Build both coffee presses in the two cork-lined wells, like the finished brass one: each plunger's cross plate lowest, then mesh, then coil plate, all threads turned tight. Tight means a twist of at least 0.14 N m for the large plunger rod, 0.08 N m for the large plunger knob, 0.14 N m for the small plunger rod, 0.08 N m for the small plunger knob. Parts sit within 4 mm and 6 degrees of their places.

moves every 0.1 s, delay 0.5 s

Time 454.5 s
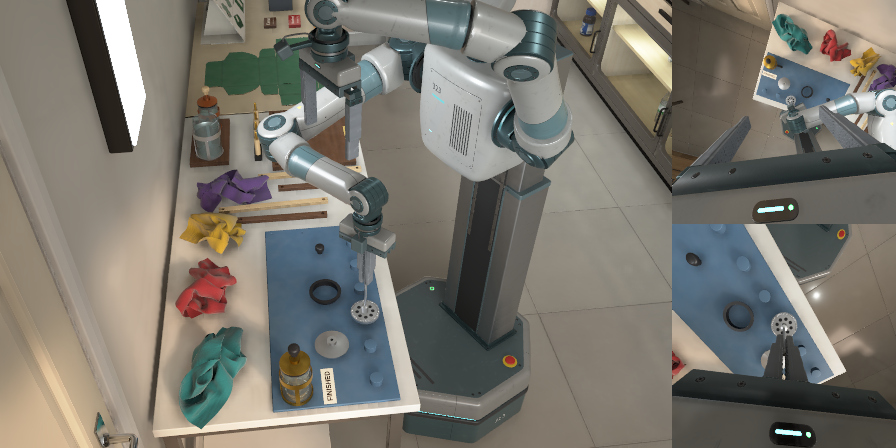C541 R515807542500600500576500435005e462745607 L495685518500600500443500582128e578636517

R500504502500531500500
hold
R501504502500505500500
hold
hold
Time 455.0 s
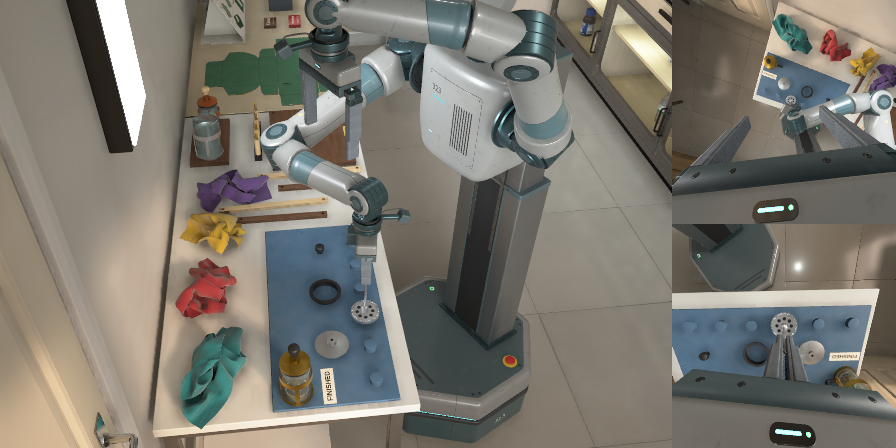C541 R515807542500600500479500402005e464753608 L495685518500600500443500582128e578636517

hold
R499493504500499500500e496492501
R495481509500497500500e489475503
R486469521500493500500e477462515
R477461534500488500500e469456528
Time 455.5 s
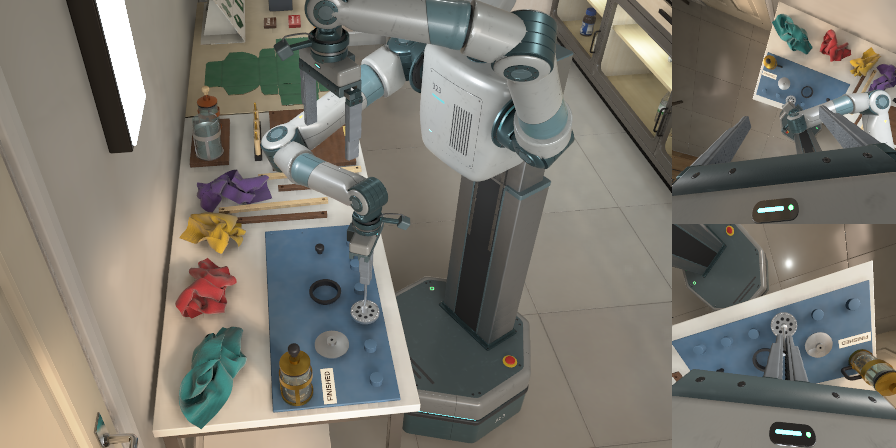C541 R515807542500600500468500405005e464754608 L495685518500600500443500582128e578636517

R468463548500483500500e463452543
R463467555500481500500e463459553
R460474560501479500500e465468561
R459479561501478500500
R459482562501478500500
R458485562500478500500
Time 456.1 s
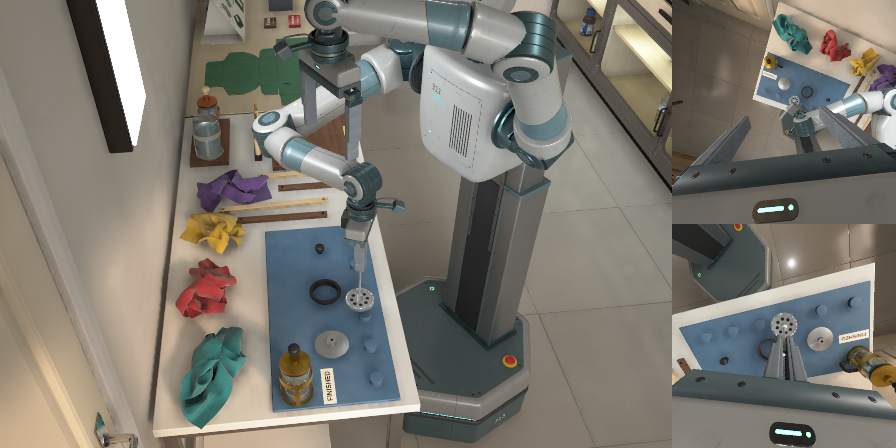C541 R509797550500600500478499402005e456741615 L495685518500600500443500582128e579636517

R458487562500477500500
R458488562500477500500
R458489562501477500500
R458490562501478500500
R458490561501478500500
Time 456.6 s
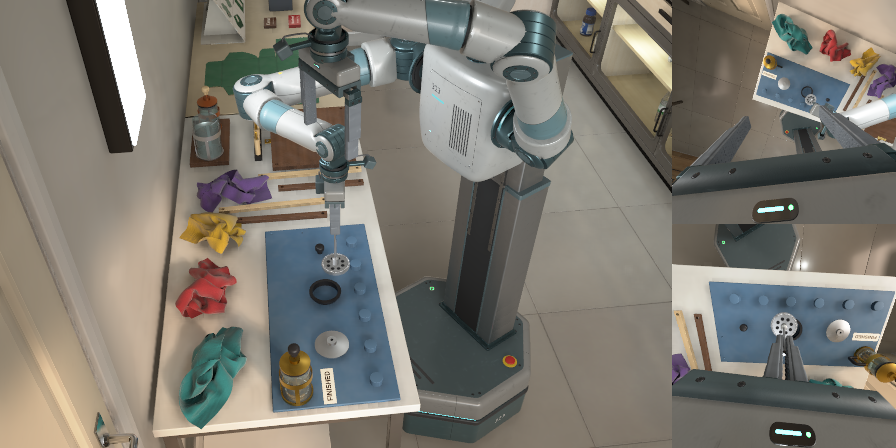C541 R494790571500600500505500400005e445732635 L495685518500600500443500582128e578636517

R459491562501478500500e505492579
R459491562500477501500e510491580
R459491562500477501500
R459490561500477501500
R459490561501477500500
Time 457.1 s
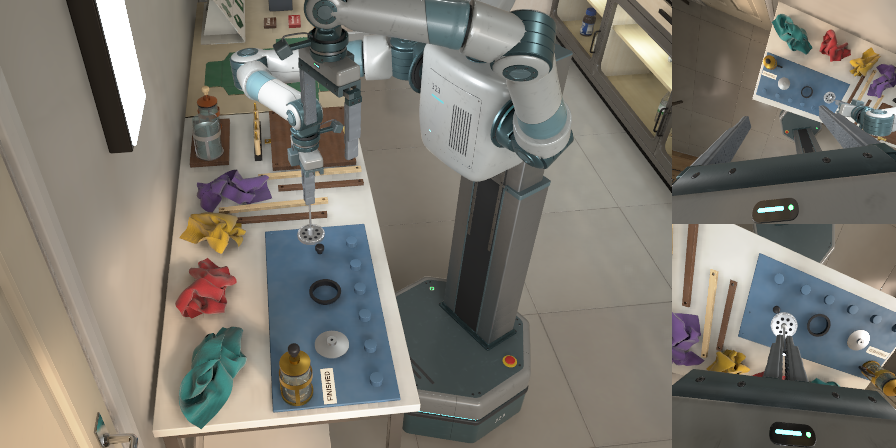C541 R477785595501600500535499406005e439730667 L495685518500600500443500582128e579636517

R458491561501477500500
R458491561500477500500
R458491561500477501500
R459490561500477501500
R459490561501477501500
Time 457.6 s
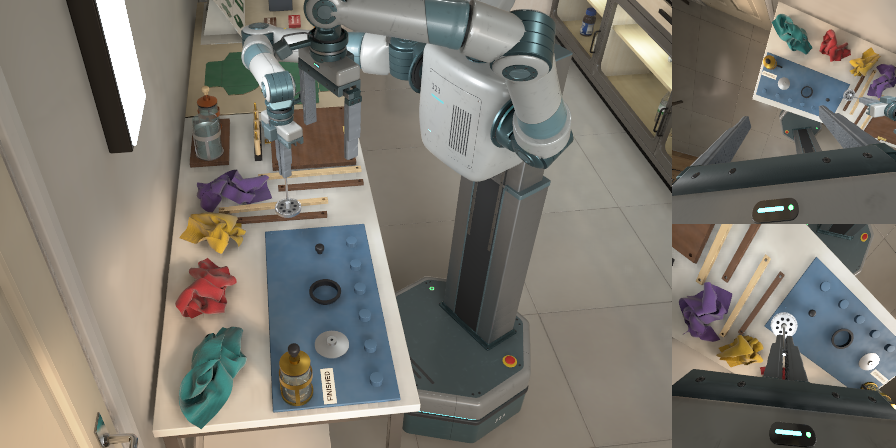C541 R458782622500600500564500423005e445726705 L495685518500600500443500582128e578636517

R459490561501477501500
R459490561501477501500
R459490561500477501500
R459490561500478500500
R459490561500478500500
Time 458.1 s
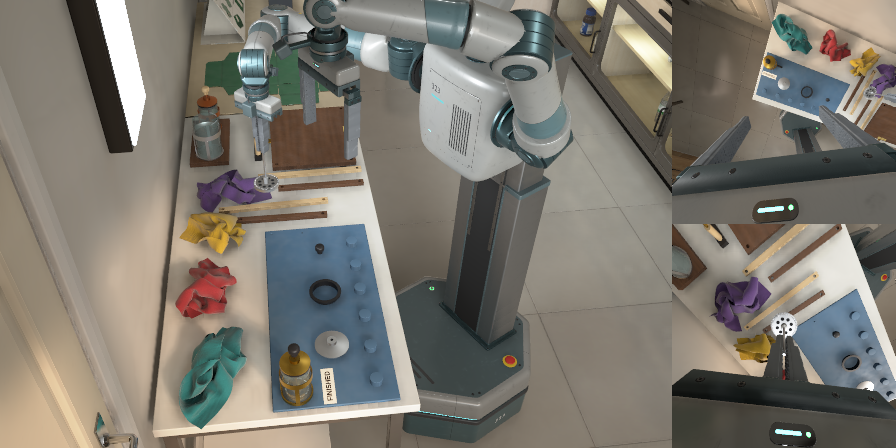C541 R443779643500600499583499444005e454725725 L495685518500600500443500582128e578636517

R458490561500477501500
R458490561501477501500
R459491562501477501500
R459491561501477501500
R459492561500477501500
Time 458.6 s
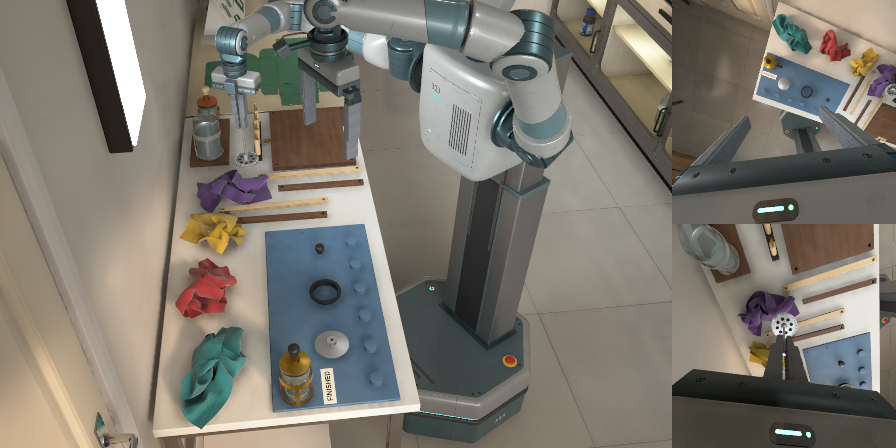C541 R424775670501600499597499475005e467723742 L495685518500600500443500582128e578636517

R458492561500477501500
R458494561501477501500e496496496 Le496501500
R460495559501478501500
R464497553501480501500
R469499546501482501500
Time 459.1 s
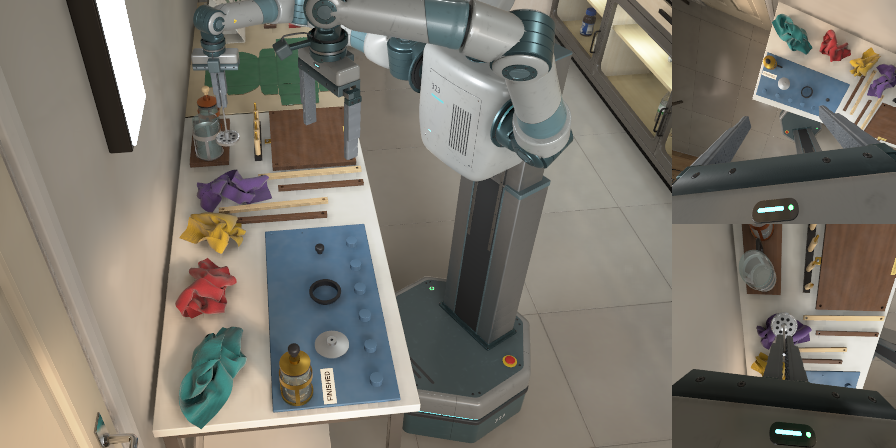C541 R409773692501600500600499503005e471722747 L495685518500600500443500582128e578636517

R477502534501486501500
R484504523501491501500
R492503511501495501500
R497501504
hold
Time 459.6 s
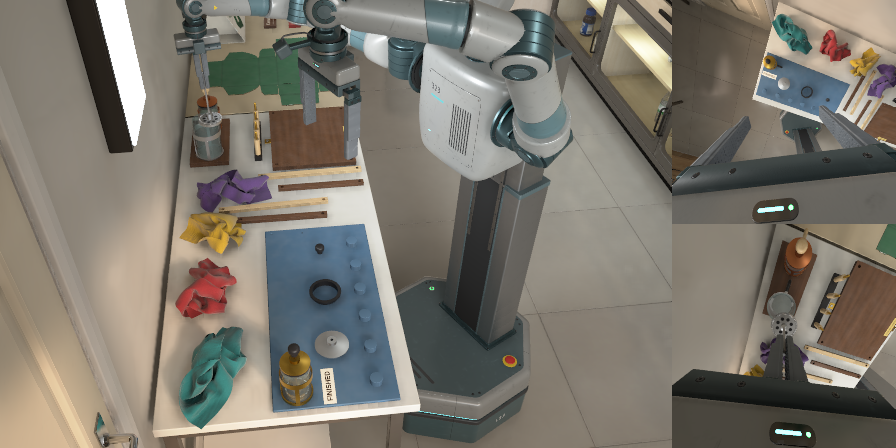C541 R393771715501600499595500532005e471721746 L495685518500600500443500582128e578636517

hold
hold
hold
hold
R502498498
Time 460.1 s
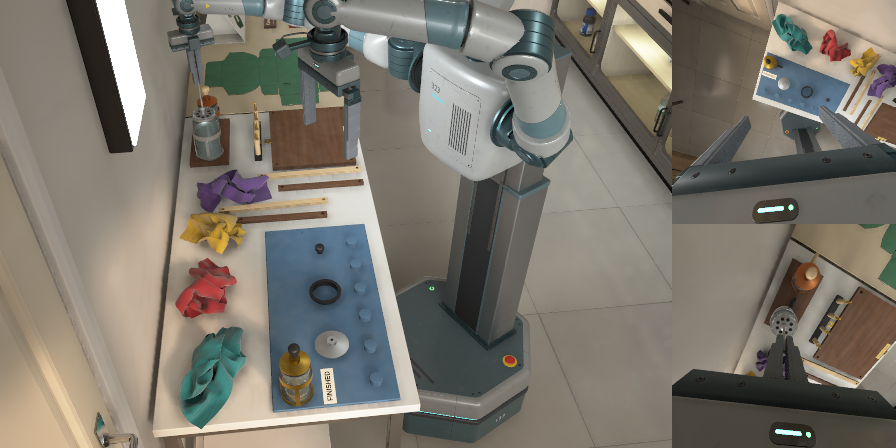C541 R387773723500600500591500542005e469721744 L495685518500600500443500582128e578636517

R503498497
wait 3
R502499499501500500500
R504503494506500503500
R506508489511500505500
R507508489511500505500
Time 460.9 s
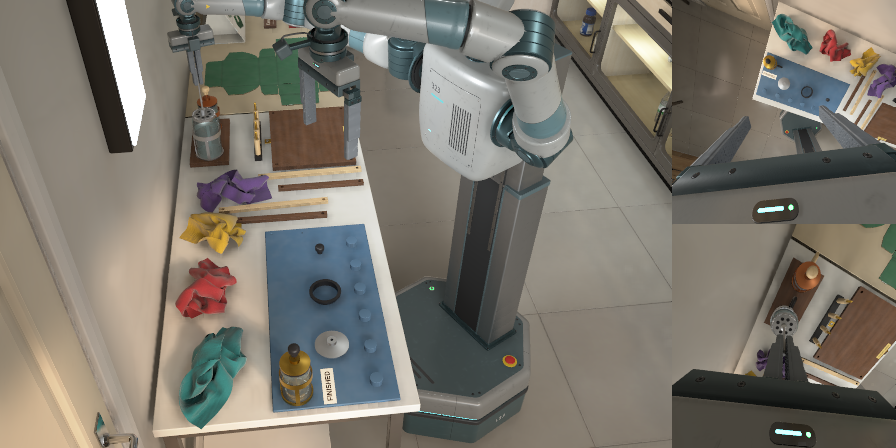C541 R387773722500600500591500542005e469721744 L495685518500600500443500582128e578636517

R506506492
R504502495502500501500
R503500497
R501499501497500499500
R499499505494500497500
R497501509491500496500
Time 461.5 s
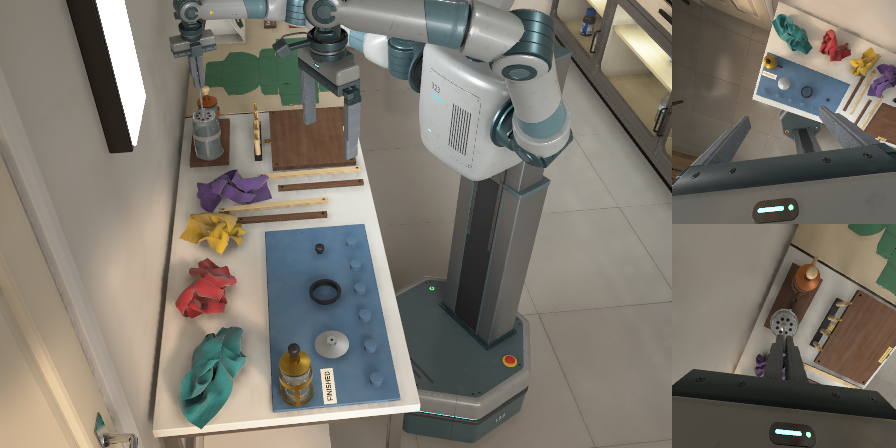C541 R388776719495599510591500542005e470721745 L495685518500600500443500582128e578636517

R497503510491500496500
R498503508493500498500
hold
R501499502499500500500
hold
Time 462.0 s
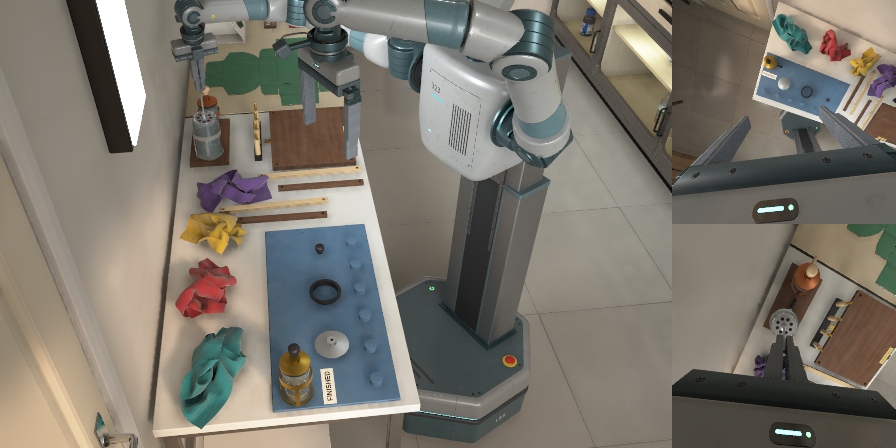C541 R389776719496600509591500542005e470722745 L495685518500600500443500582128e578636517

hold
hold
R501509500
R501520500
R501531500
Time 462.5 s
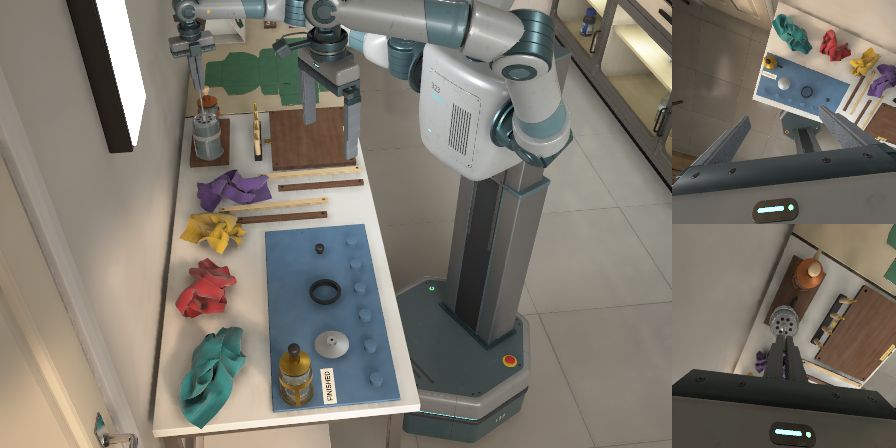C541 R387778722500600500591500542005e469722745 L495685518500600500443500582128e578636517

R502536500
R502539500
R502540500
R502540499
R502540499
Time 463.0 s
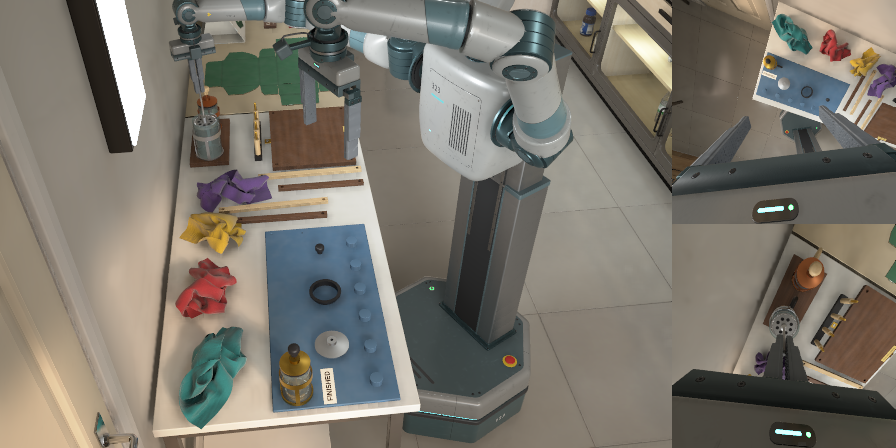C541 R387783722500600500591500542005e469723745 L495685518500600500443500582128e578636517

R502535500
R501529500
R501522500
R501516499500503500500
R502509500500521500500
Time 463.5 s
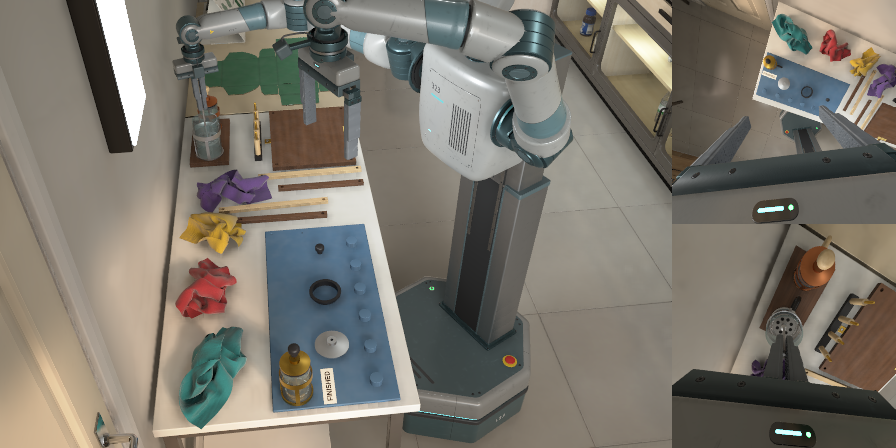C541 R387800722500600500591500542005e470726745 L495685518500600500443500582128e578636517

R502504500500542500500
R502502500500560500500
R502503500500568500500
R502503500500571500500
R502503500500571500500e499499499
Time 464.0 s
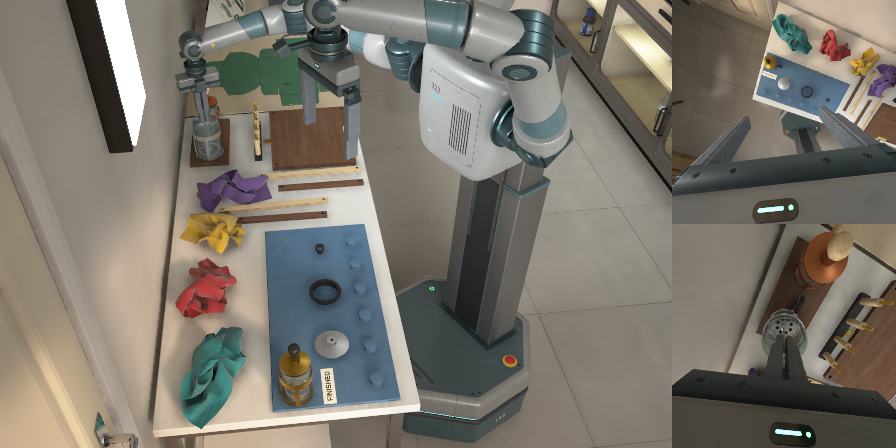C541 R387809722500600500592500540005e469728744 L495685518500600500443500582128e578636517

R502503500500571500500
R502503500500571500500
R502503500500572500500
R502503500500572500500
R502503500500572500500
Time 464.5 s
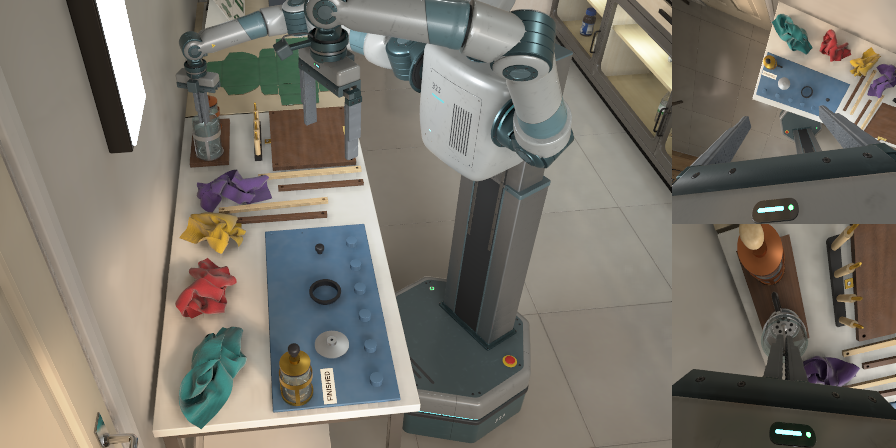C541 R387809722500600500593500462005e469728744 L495685518500600500443500582128e578636517

R502503500500572500500
R502503500500572500500
R502503500500572500500
R502503500500572500500
R502503500500571500500
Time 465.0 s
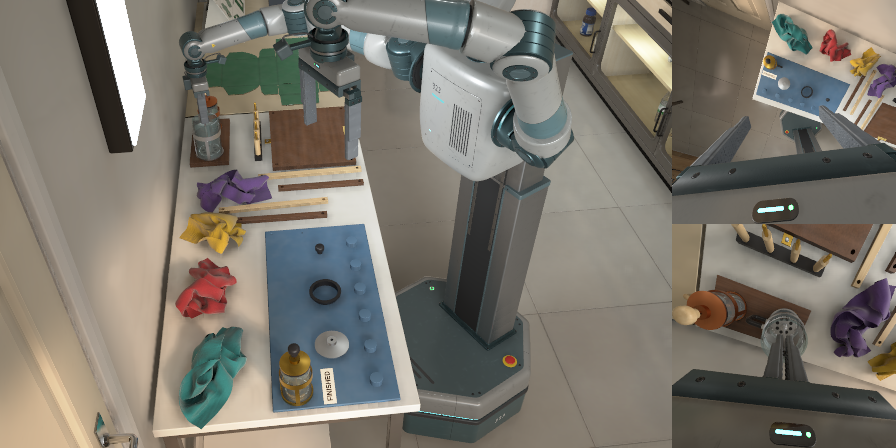C541 R387809722500600500512500401005e469728744 L495685518500600500443500582128e578636517

R502503500500571500500e499499499
R502503500500571500500
R502503500500572500500
R502503500500572500500
R502503500500572500500
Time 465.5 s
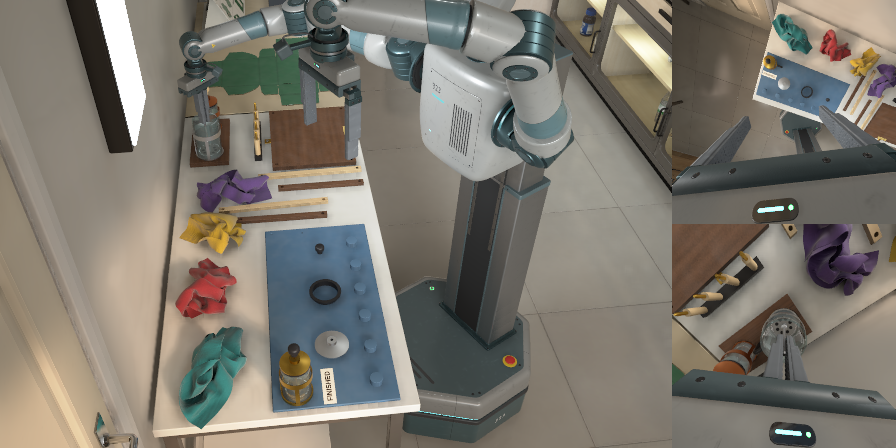C541 R387809722500600500425500434005e469728744 L495685518500600500443500582128e578636517

R502503500500568500500
R502503500500550500500
R503503500500529500500
hold
hold
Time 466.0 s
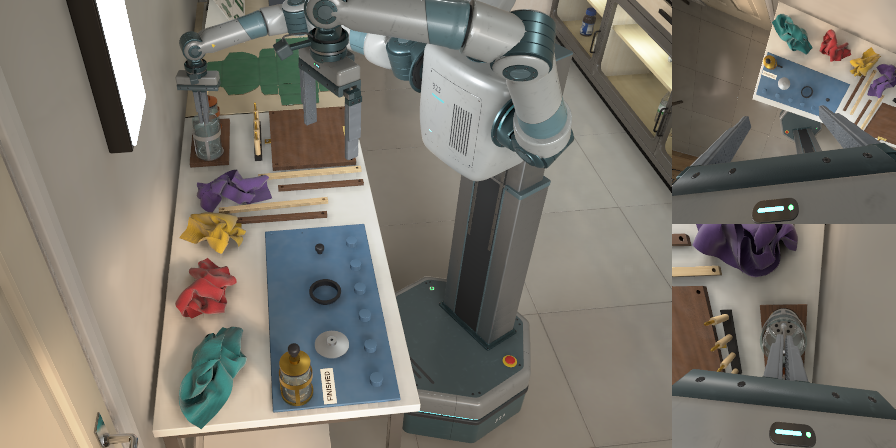C541 R387809722500600500401500515005e469728744 L495685518500600500443500582128e578636517

R502502500
hold
R502501500
R502499500
R502498500500501500513
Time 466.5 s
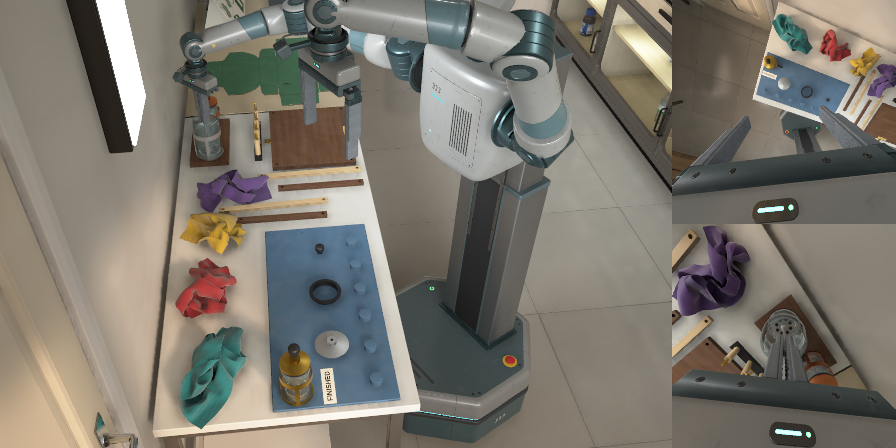C541 R387809722500600500422500563005e469728744 L495685518500600500443500582128e578636517

hold
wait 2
R501490499
R501479499
R501464500
R501451500
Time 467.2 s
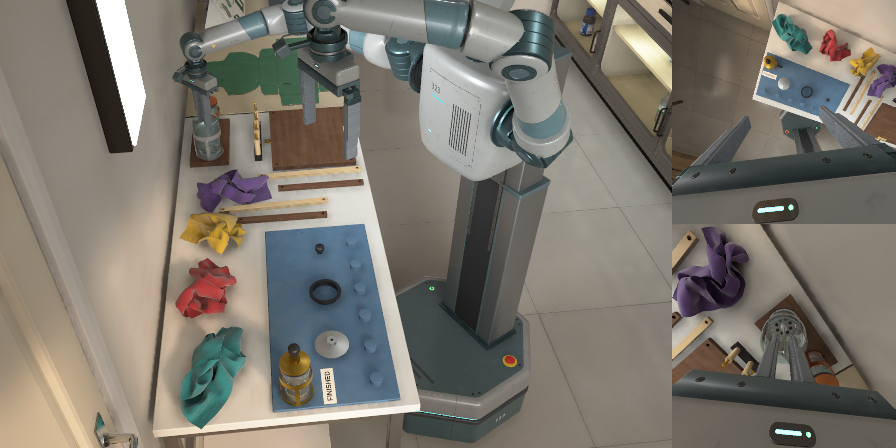C541 R388809722500600500423500564018e469728744 L495685518500600500443500582128e578636517

R503447498500499500500
R506451494500497500500
R513464483500493500540
R522479467500487500540
R532493452501481499540
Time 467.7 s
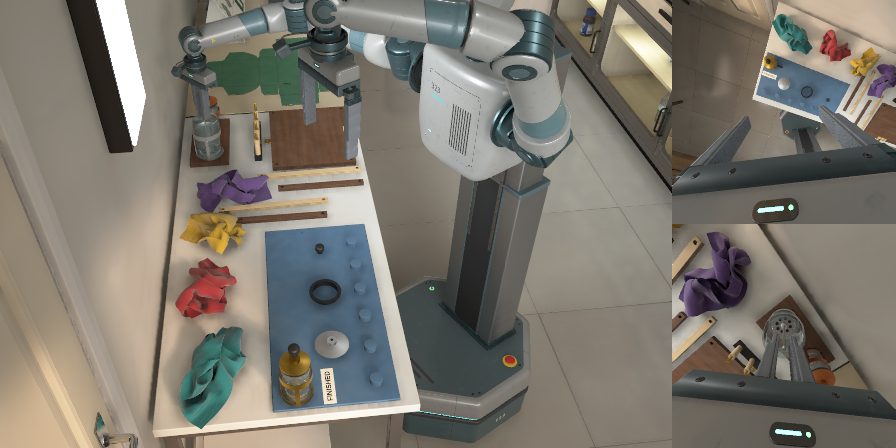C541 R387803722500600500423500564018e470727745 L495685518500600500443500582128e578636517

R538502441500476499540
R541508437500474499539
R542512435500474500500
R542515435499474500500e493502495
R543517435499474499500e489502491
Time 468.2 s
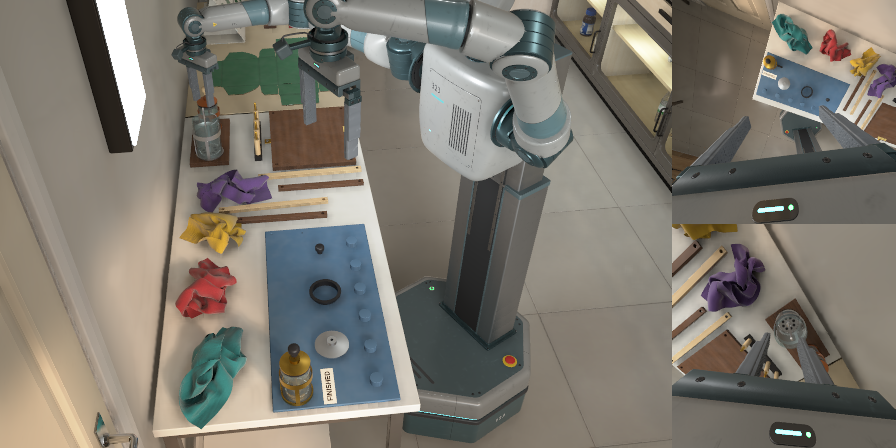C541 R391788716499600500418500557060e471724747 L495685518500600500443500582128e578636517

R543517435499474499500
R542517435499474499500
R542517435499474499500
R542517436499474499500
R542517436500474500500
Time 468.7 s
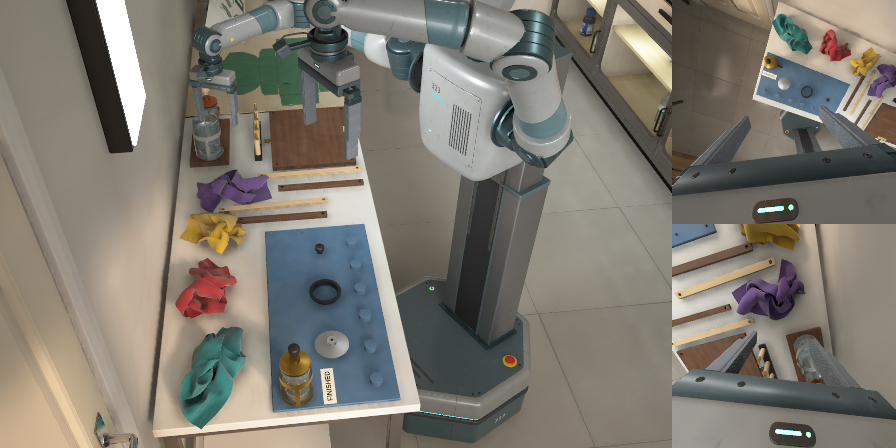C541 R407792692499600501403499526099e472724747 L495685518500600500443500582128e578636517

R542516436500474500500
R542517436500474500500
R542517436499474499500e472514458
R542517436499474499500e471514452
R542516436499474499500
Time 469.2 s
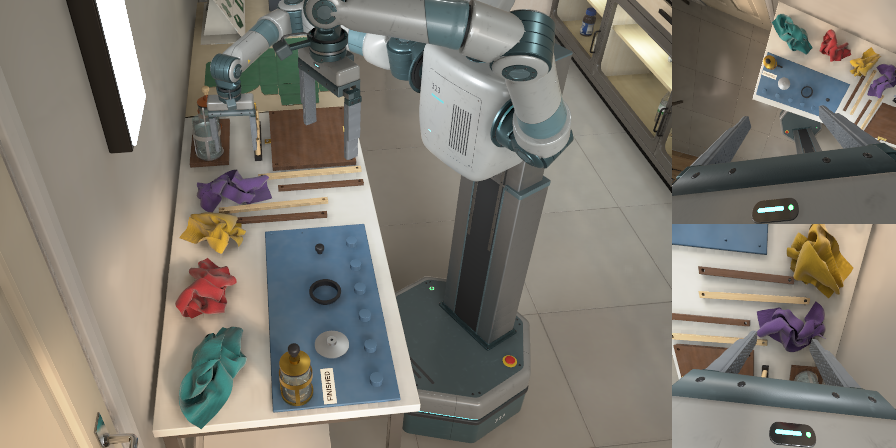C541 R423799666500600500400500490099e466726741 L495685518500600500443500582128e578636517

R542516435500474500500
R541516436500474500500
R542517436500474500500
R541517436499474500500
R542517436499474500500e483518430
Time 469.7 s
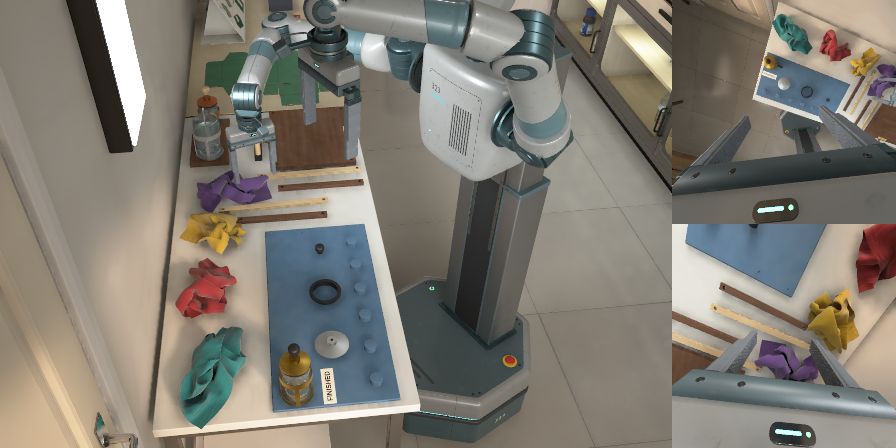C541 R440807639500600500412500453099e453733722 L495685518500600500443500582128e578636517

R542517436499475500500
R542516436499475500500
R542516436500474500500
R542517436500474500500
R542518436500474500500e504516423
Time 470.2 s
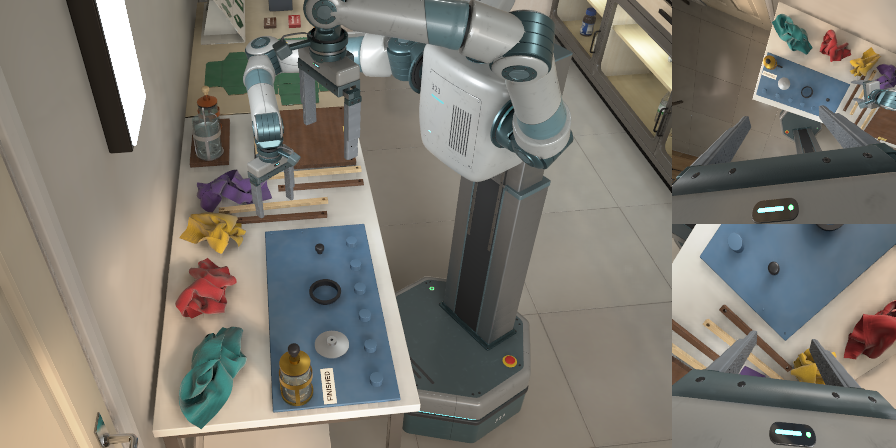C541 R456814613500600500434500425099e444741697 L495685518500600500443500582128e578637517

R541519436499475500500
R541519437499475500500
R538519441499476500500
R534519448499479500500
R527518459499483500500
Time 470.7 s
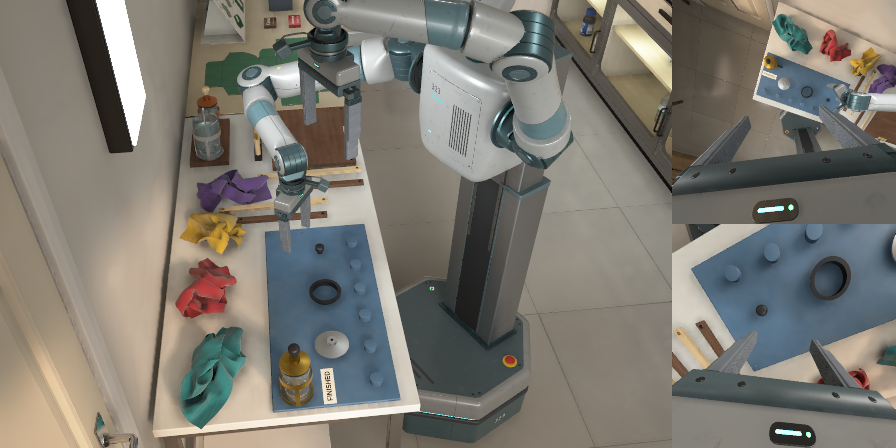C541 R470820590500600501461501408099e442747673 L495685518500600500443500582128e578636517

R519516472499488500500
R512512483
hold
R503502497499499500500
R501500500
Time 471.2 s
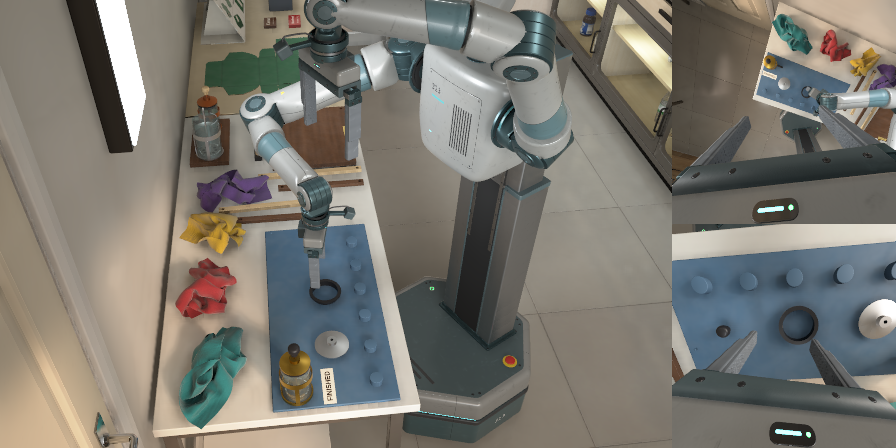C541 R485828567500600501492501400099e447753644 L495685518500600500443500582128e578636517

hold
hold
hold
hold
R500500502
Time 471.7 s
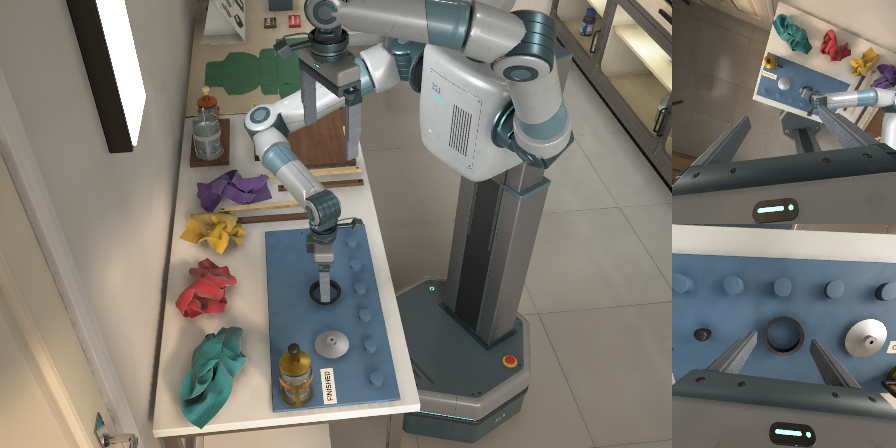C541 R489832561500600500501500400099e450756636 L495685518500600500443500582128e579636517

hold
hold
R500499502
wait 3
R500507500
R500514500
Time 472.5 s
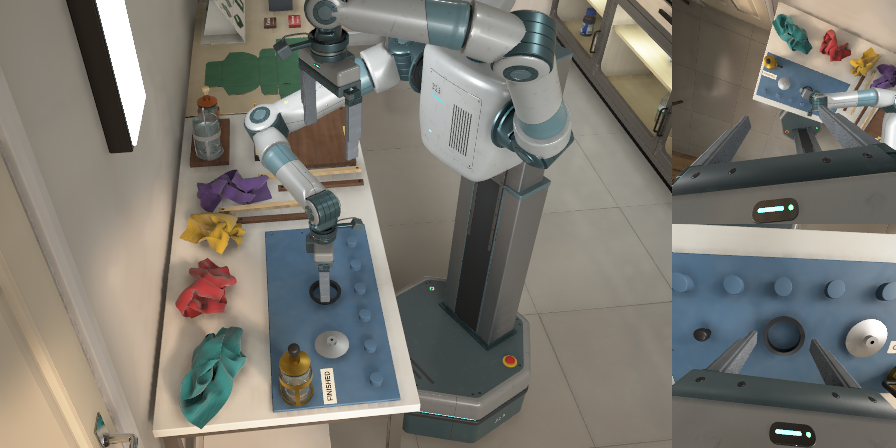C541 R489832561500600500501500400099e450756636 L495685518500600500443500582128e578636517

R501518500
R501517500e503506498
R501511501e502503498
hold
hold
R500500501500500501482
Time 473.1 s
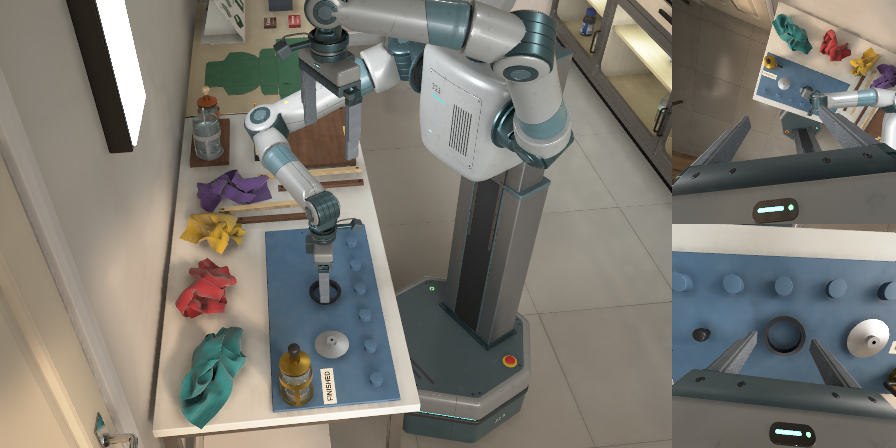C541 R489835561500600500501500400099e451758637 L495685518500600500443500582128e578636517

hold
hold
R500499500500500500500
R500497501
R499488503
